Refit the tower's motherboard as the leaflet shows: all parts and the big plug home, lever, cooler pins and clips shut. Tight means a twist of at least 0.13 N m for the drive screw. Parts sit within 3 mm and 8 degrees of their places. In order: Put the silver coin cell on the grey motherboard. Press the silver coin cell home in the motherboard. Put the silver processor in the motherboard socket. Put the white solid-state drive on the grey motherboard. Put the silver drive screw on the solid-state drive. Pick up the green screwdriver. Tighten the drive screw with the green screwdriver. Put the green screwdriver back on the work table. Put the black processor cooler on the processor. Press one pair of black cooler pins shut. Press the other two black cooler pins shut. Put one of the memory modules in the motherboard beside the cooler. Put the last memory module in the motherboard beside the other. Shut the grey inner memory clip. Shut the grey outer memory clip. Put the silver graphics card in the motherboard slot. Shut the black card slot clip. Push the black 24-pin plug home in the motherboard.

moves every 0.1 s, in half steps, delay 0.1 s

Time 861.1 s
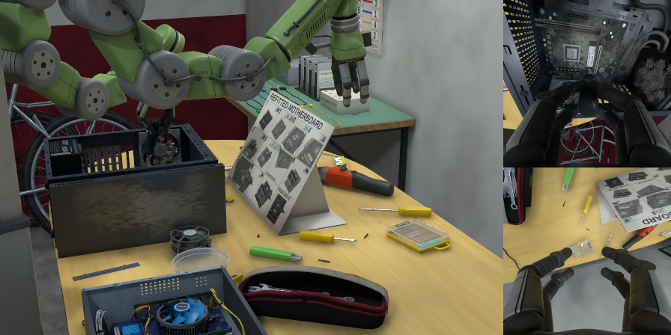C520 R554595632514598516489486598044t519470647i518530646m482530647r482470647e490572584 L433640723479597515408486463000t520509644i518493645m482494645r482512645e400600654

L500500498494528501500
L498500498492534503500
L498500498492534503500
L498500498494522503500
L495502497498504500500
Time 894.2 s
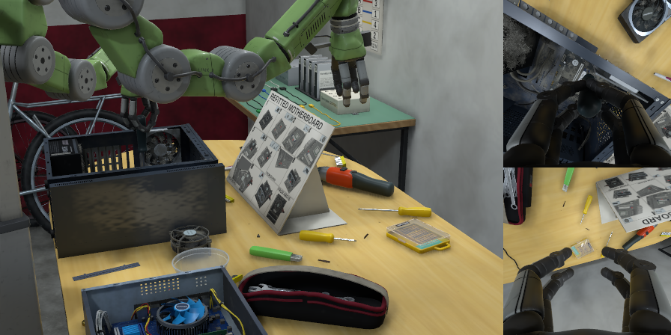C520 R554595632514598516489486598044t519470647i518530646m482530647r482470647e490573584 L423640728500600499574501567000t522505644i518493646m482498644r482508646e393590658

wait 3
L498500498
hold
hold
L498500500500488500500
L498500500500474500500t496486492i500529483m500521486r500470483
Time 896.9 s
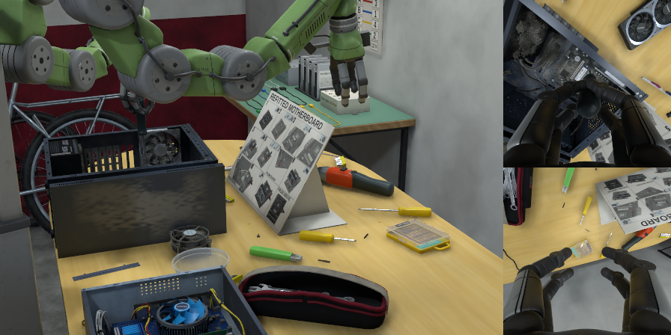C520 R551595635512598516487486598045t519470647i518530646m482530647r482470647e489572585 L424625727502600501564499577000t521505644i518494645m482496644r482506646e394584659

R415490582499474516500 L556400474520544474500
R415490582499474518500 L570410459522548476500
R418492579501476518500 L578424446523546480500
R418492579503476518500 L584440433524542486500
R418492579503476518500 L586452424524540488500
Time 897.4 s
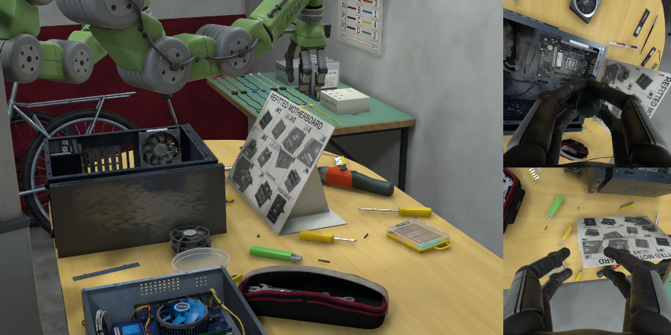C520 R528593658492599514466484593049t519467647i518532646m482533647r482467647e484563598 L441600720524596514585472545000t521505644i518494645m482496644r482506646e394579652

R416490580505476517500 L587464418527540491500
R421492573507478515500 L587472416532538494500
R451494543506486509500 L584480412537540493500
R482496511 L582490411541544493500
R499498496502500502500 L572502410547548492500
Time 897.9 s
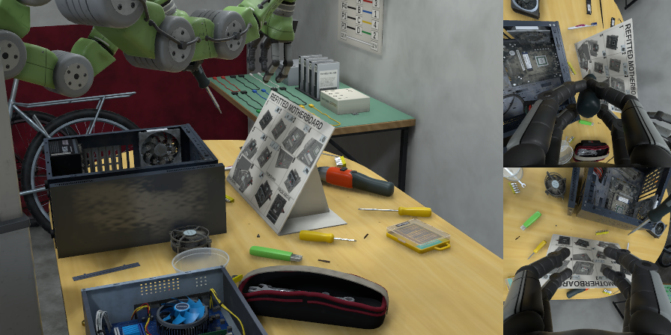C520 R508592678476596514451476584049t519467647i518532646m482533647r482467647e481557610 L465591699538588529592460501000t521505644i518494645m482496644r482506646e395584641

L560514416551550491500
L543528434555550488500
R497498496 L530536450558548484500
L522540462560544483500
L521540472562538485500
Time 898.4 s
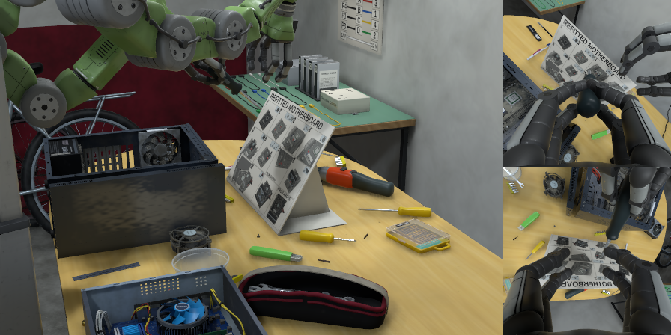C520 R508592678475596514452475584049t519467647i518532646m482533647r482467647e481558610 L481595680562564545575468442000t521506644i518494645m482496644r482506646e381598630

L529538479567532488500
L538534483571528490500
L547530488574522493500
L547526490568516494500
R499498496 L529516493544510496500
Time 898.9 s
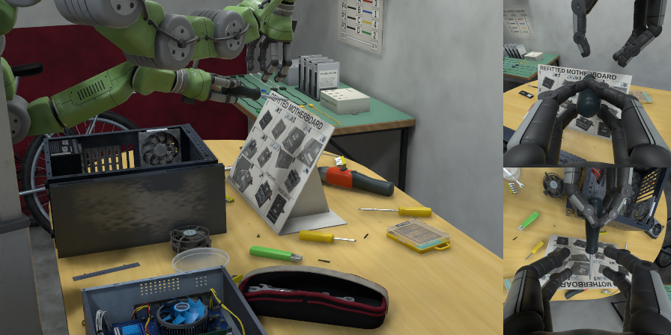C520 R508592678475596514452475584049t519467647i518532646m482533647r482467647e481558610 L490603675581525553553509415000t521506644i518494645m482497644r482506646e366605627

hold
L498500498
hold
hold
hold
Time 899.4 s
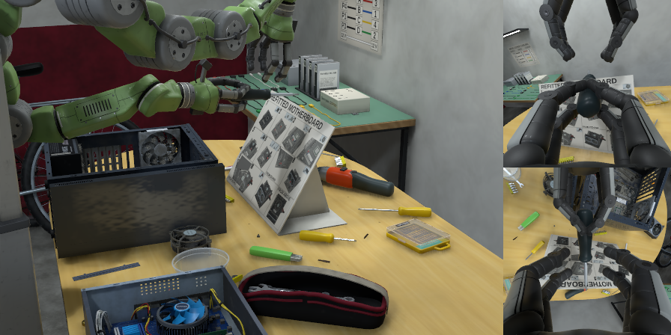C520 R508592678475596514452475584049t519467647i518532646m482533647r482467647e481558610 L494605674584514553549525416000t521506644i518494645m482497644r482506646e366607628

hold
hold
R494524499
R490550500498502498500e492528499
R488554500e489528498
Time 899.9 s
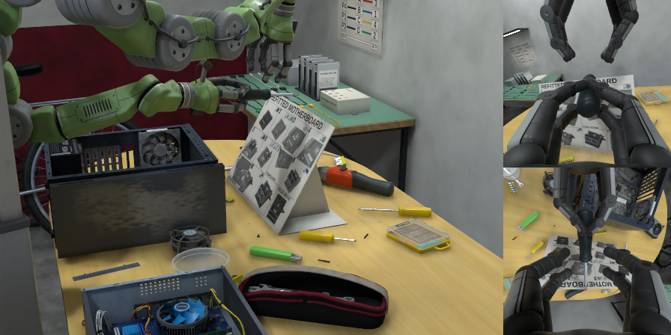C520 R508594678475596514452475584049t519467647i518532646m482533647r482467647e481559610 L494605674583514553549524416000t521506644i518494645m482497644r482506646e366607628

R486544502
R488534502
R492524501
R496512499
hold
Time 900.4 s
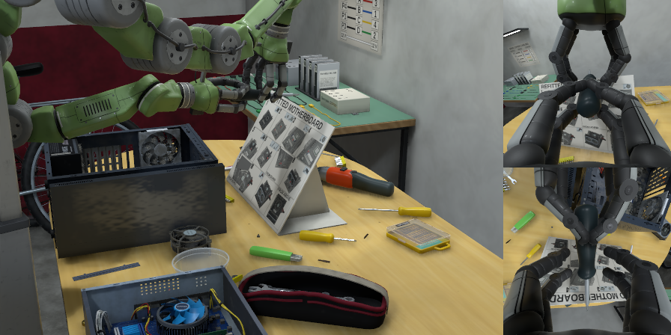C520 R505606680476596513452476585049t519467647i518532646m482533647r482467647e478565609 L494605674583514553549524416000t521506644i518494645m482497644r482506646e366607628

R499498496
hold
Rt500503500i500497500m500497500r500503500
Rt500505500i500495500m500495500r500505500
Rt500505500m500495500r500505500
Rt500505500i500495500m500495500r500505500
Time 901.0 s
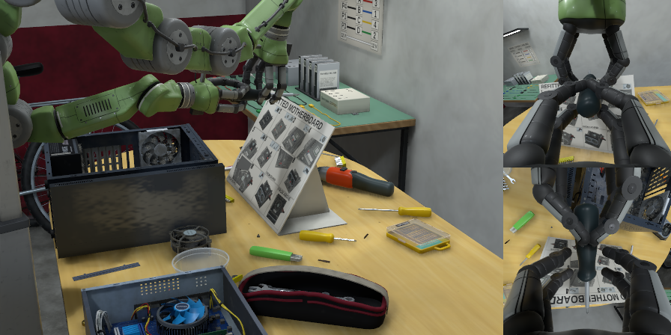C520 R505606680476596513452476585043t519471647i518530646m482530647r482470647e478566609 L494605674583514553549524416000t521506644i518494645m482497644r482506646e366607628

Rt500505500i500495500m500495500r500505500
Rt500505500i500495500m500495500r500505500
Rt500505500i500495500m500495500r500505500
Rt500505500i500495500m500495500r500505500
Rt500505500i500495500m500495500r500505500
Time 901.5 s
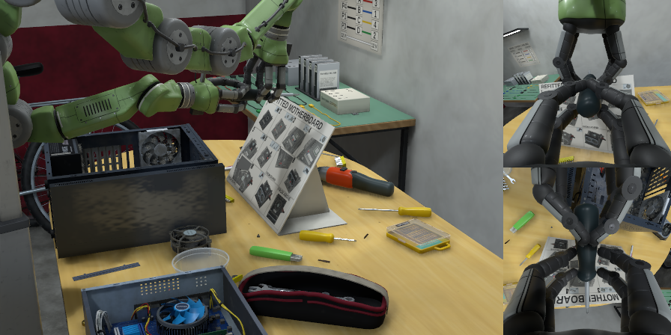C520 R505606680476596513452476585028t519478647i518523646m482523647r482477647e478566609 L494605674583514553549524416000t521506644i518494645m482497644r482506646e366607628

Rt500501500i500495500m500499500r500501500
Rt500506498i500492498m500491497r500509497
Rt500516493i500478491m500476490r500524490
Rt500526488i500466482m500464482r500536482
Rt500527487i500464480m500463480r500537480
Rt500525487
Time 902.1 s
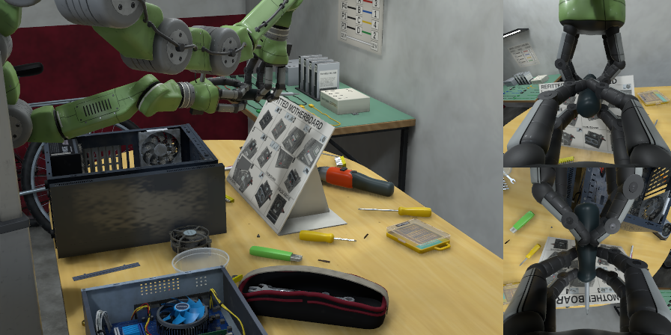C520 R505606680476596513452476585021t519482646i518519646m482520646r482481646e478566609 L494605674584514553549524416000t521506644i518494645m482497644r482506646e366607628

Rr500535481
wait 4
R499494496
hold
L500500498
hold
hold
Lt498483490i500531480m500526482r500469479
Lt498496497i500513492m500509494r500486492
Lt499511502i500491500m500488501r500508500
Lt498517503i500483501m500481502r500516501
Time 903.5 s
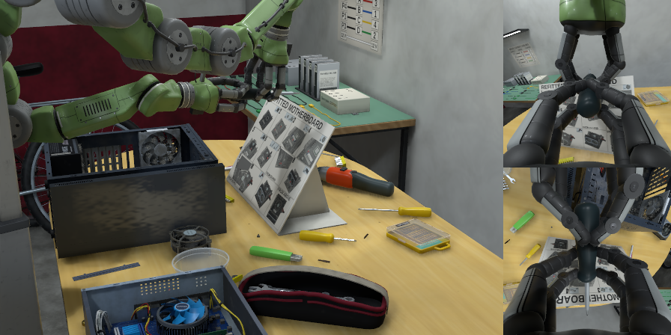C520 R505606680476596514452476585021t519482646i518519646m482520646r482481646e478566609 L494605674584513553549524416000t522507644i518494645m482496644r482507646e366607627

Lt498519503i500481502m500478503r500519501
Lt498517502i500487501r500518501
Lt498507501i500495501m500495501r500507501
Lt499499500i500500501r500500501
Lt499496500i500501500m500502500r500497500
